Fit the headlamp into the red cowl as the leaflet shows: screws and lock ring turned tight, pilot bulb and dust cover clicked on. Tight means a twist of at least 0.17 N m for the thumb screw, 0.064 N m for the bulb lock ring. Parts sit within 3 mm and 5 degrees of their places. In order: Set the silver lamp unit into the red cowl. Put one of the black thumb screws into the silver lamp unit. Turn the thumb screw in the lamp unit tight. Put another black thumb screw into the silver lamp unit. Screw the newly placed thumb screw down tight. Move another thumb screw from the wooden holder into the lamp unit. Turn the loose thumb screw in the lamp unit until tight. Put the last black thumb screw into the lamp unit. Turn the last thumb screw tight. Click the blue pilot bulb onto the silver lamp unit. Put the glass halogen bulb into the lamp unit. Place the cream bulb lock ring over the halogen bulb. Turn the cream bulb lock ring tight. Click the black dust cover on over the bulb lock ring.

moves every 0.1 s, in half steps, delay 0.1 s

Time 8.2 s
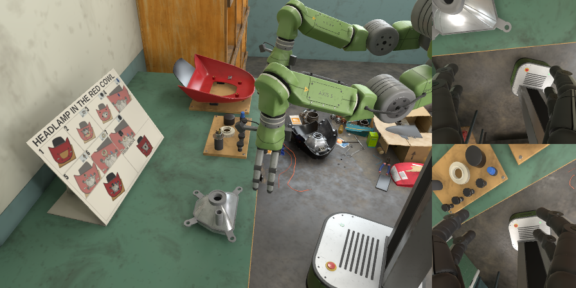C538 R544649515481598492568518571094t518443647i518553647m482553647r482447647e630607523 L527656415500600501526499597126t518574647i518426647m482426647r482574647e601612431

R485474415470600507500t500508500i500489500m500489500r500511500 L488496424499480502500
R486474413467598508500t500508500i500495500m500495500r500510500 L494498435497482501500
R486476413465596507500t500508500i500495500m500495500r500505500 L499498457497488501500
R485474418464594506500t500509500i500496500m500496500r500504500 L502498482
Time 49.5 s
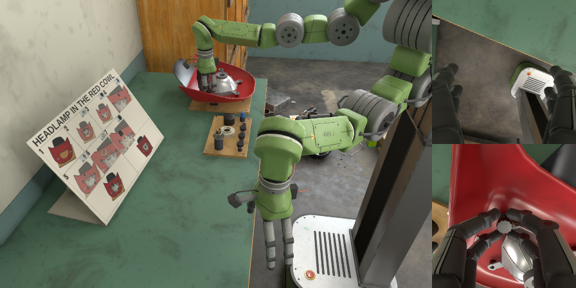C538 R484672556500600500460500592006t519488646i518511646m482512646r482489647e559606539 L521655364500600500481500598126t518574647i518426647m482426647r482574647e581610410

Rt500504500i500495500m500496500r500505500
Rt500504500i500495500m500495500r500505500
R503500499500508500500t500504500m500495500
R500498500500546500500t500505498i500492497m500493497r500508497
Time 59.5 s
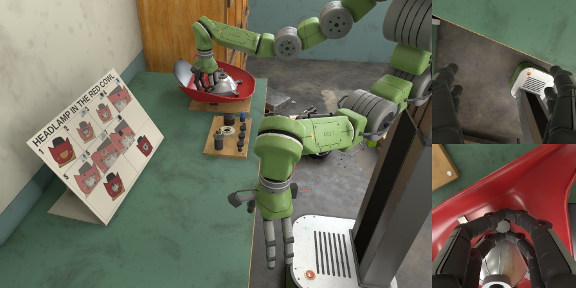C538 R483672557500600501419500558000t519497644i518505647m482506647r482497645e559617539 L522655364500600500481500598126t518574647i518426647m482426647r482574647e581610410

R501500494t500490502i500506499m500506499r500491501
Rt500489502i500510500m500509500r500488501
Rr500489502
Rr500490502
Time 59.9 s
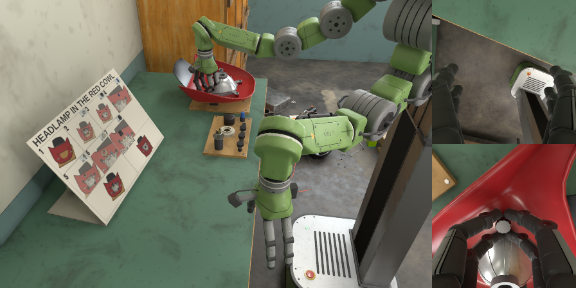C538 R483672556500600501422500563006t519488646i518510646m482511646r482491645e559617539 L522655364500600500481500598126t518574647i518426647m482426647r482574647e581610410

R501498498r500494501
R502498501499492502500r500498500
R505498503499450502500
R506500506500404500500r500501500
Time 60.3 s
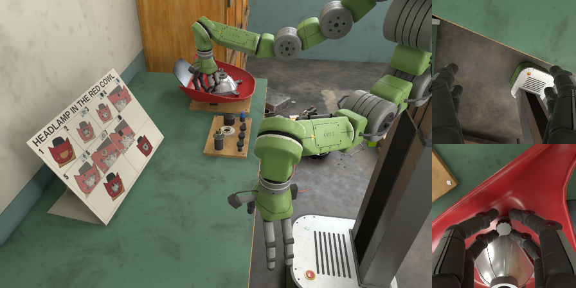C538 R483672556499600500419500558014t519485646i518515646m482515647r482484647e559617539 L521656364500600500481500598126t518574647i518426647m482426647r482574647e581610410

R507500504501380498500r500501500
R503498502500376500500
R502498501500374500500r500501500
R502498501500374500500
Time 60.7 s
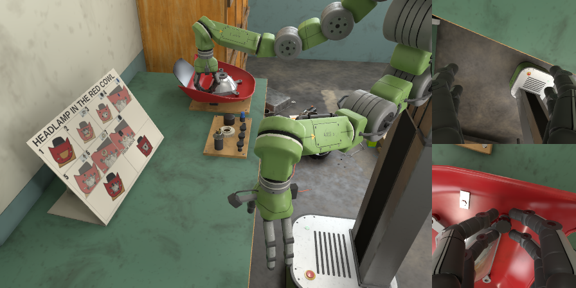C538 R484672556500600500402500478014t519485646i518515646m482515647r482484646e559617539 L521655364500600500481500598126t518574647i518426647m482426647r482574647e581610410

R503498499500374500500
R504498500500374500500
R503498502500374500500
R503500502500376500500
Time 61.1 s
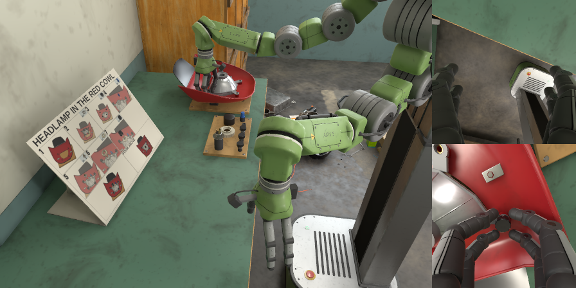C538 R484672556500600500456500410014t519485646i518515646m482515647r482485646e559616539 L521655364500600500481500598126t518574647i518426647m482426647r482574647e581610410

R502498501500376500500
R503498499500374500500
R503498499500374500500
R503498499502374501500
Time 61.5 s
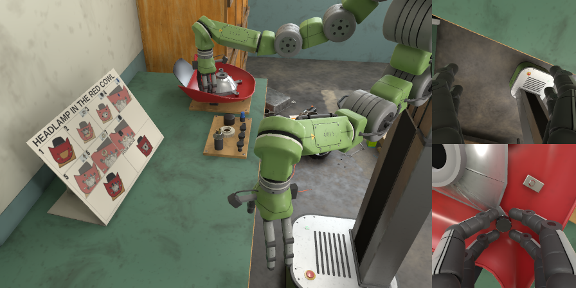C538 R484672556500600500543500410014t519485646i518515646m482515647r482485646e559615540 L521655364500600500481500598126t518574647i518426647m482426647r482574647e581610410

R502498501502374501500
R503500502500374500500
R503498502500376500500
R503498499500374500500
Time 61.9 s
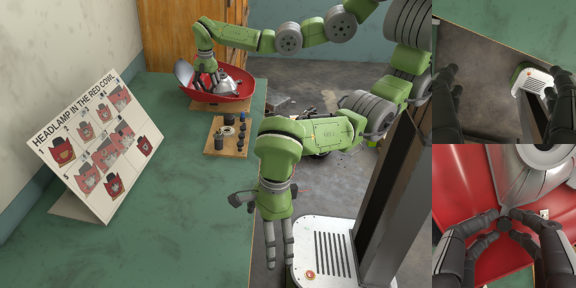C538 R484672556500600500597500477014t519485646i518515646m482515647r482485646e559613539 L521655364500600500481500598126t518574647i518426647m482426647r482574647e581610410

R503498499500374500500
R502498501500374500500
R503500502500374500500
R503500502500374500500
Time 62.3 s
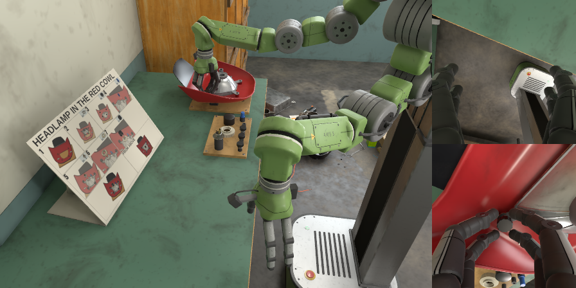C538 R484672556500600500578500562014t519485646i518515646m482515647r482485646e559611539 L521655364500600500481500598126t518574647i518426647m482426647r482574647e581610410

R504498500500376500500
R502498501499376502500t500502500i500498500m500497500r500502500
R502498501500374500500t500505500i500495500m500495500r500505500
R502498501500382500500m500495500
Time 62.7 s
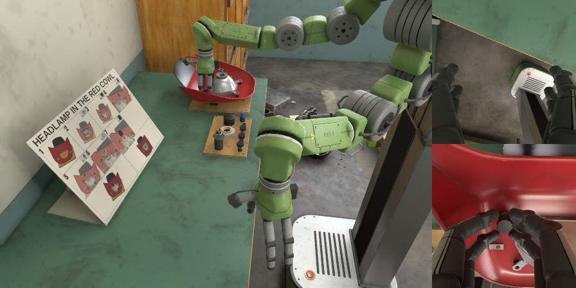C538 R484672556500600500501500600012t519486646i518514646m482514647r482486646e560608539 L521655364500600500481500598126t518574647i518426647m482426647r482574647e581610410

R503498499500424500500t500505500i500495500m500495500r500505500
R504500500500470500500t500505500i500495500m500495500r500505500
Ri500495500m500495500r500505500
R502498501t500504500i500495500m500495500r500505500
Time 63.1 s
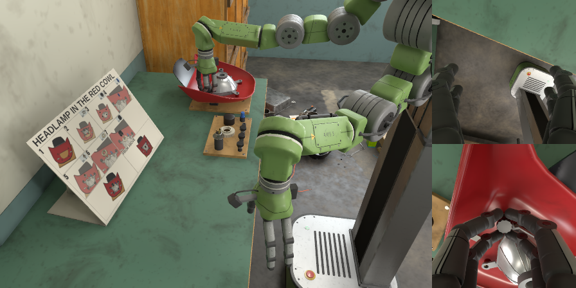C538 R484672556500600500457500590000t519493646i518508647m482509647r482491647e560607539 L521655364500600500481500598126t518574647i518426647m482426647r482574647e581610410

Rt500506498i500491497m500491496r500509497
R502498501500508500500t500522488i500470481m500469480r500530481
R500498500500548500500t500518490i500475485m500474484r500525485
R497498501499594502500t500519490i500473484m500472484r500527484
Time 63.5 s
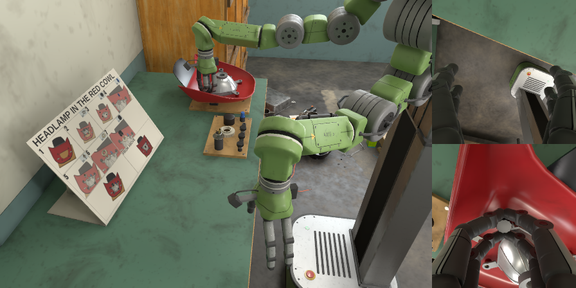C538 R484672556500600500462500592000t519496646i518506646m482505646r482495646e559606539 L521655364500600500481500598126t518574647i518426647m482426647r482574647e581610410

R497498501499618502500t500530479i500459467m500458467r500540468
R499498502499622502500t499538468i500450450m500450450r500549451
R499498502500622500500t499540464i500448443m500448443r500551444
R499498502500624500500t499541463i500447440m500447440r500552441
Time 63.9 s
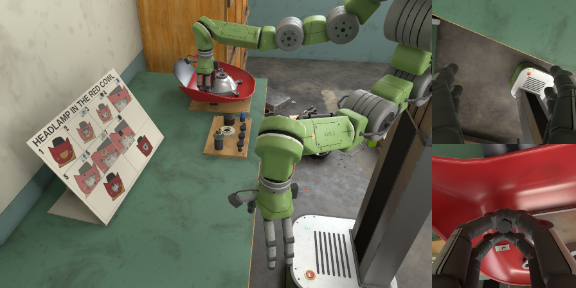C538 R484673557500600500541500591000t519497645i518506646m482505646r482496645e559609540 L522655364500600500481500598126t518574647i518426647m482426647r482574647e581610410

R501496503500624500500t500540463
R502496504500624500500m500447440
R502496504500624500500t500539464
R503496502502622501500
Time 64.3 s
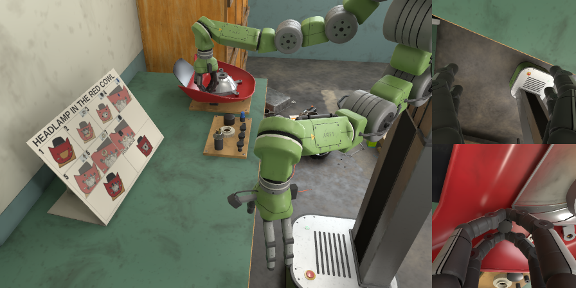C538 R484673556500600500596500526000t519498644i518506646m482505646r482496645e559611540 L521656364500600500481500598126t518574647i518426647m482426647r482574647e581610410

R505496503502622501500
R506498501500622500500
R504498500500622500500
R503498502500622500500
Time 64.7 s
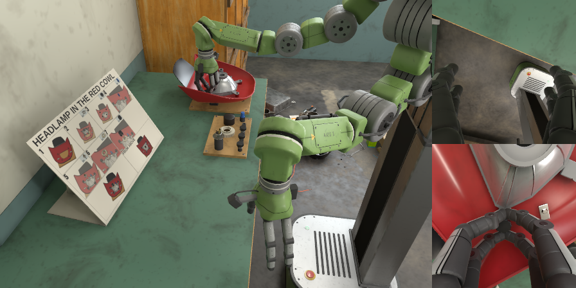C538 R484673556500600500582500443000t519498644i518506646m482505646r482496645e560614540 L521656364500600500481500598126t518574647i518426647m482426647r482574647e581610410

R503498502500622500500
R504498500500624500500
R506498499500624500500
R506498499499622502500
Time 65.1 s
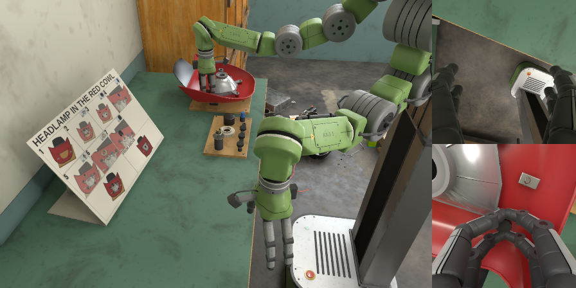C538 R484672556500600500509500400000t519498644i518506646m482505646r482496645e559616539 L521656364500600500481500598126t518574647i518426647m482426647r482574647e581610410

R504500498499622502500
R504500498498622499500
R504498498498624499500r500551442
R504498498498624499500
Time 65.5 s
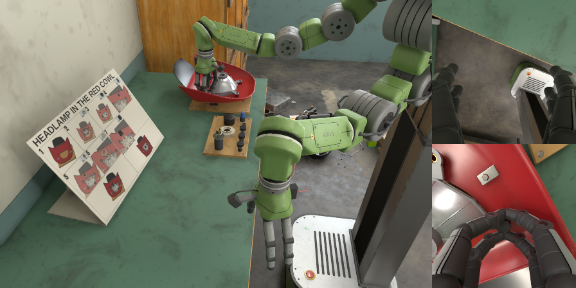C538 R484672556500600500430500429000t519498644i518506646m482505646r482496645e560617539 L521655364500600500481500598126t518574647i518426647m482426647r482574647e581610410

R504500498500622500500
R502498497500614500500
R503498495500574500500
hold
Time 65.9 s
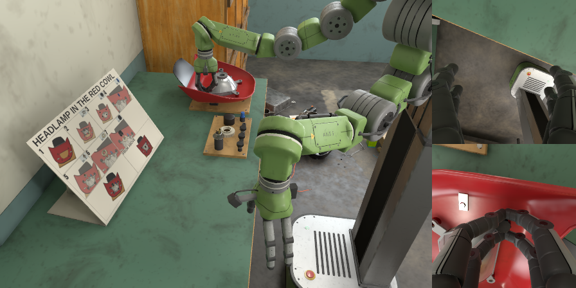C538 R484672556500600500400500503000t519498644i518506646m482505646r482496645e559617539 L521655364500600500481500598126t518574647i518426647m482426647r482574647e581610410

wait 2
Rt500535469i500449447m500450447r500548449
Rt500519486i500465474m500467475r500532476
Rt500496499i500496496m500497496r500502497
Rt499488503i500509501m500510501r500489502
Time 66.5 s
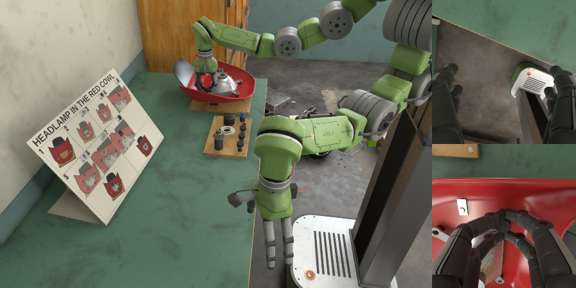C538 R484672556500600501400500509000t519497644i518506646m482505646r482496645e559617539 L521655364500600500481500598126t518574647i518426647m482426647r482574647e581610410

Rt499490502
Ri500509502r500490502
Rr500493501
R503498499499500502500r500497500
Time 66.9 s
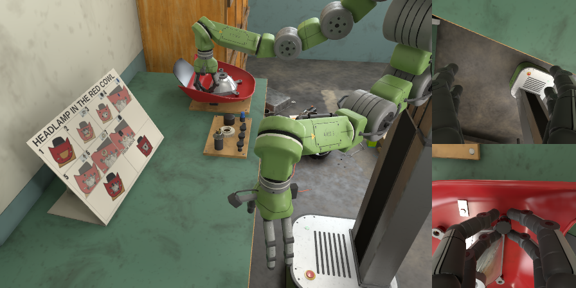C538 R484672556500600500400500509011t518486646i518513647m482513646r482487647e559617539 L522655364500600500481500598126t518574647i518426647m482426647r482574647e581610410

R503492502499476502500r500499500
R505482503500434500500r500501500
R505476503500402500500
R504480500500390500500
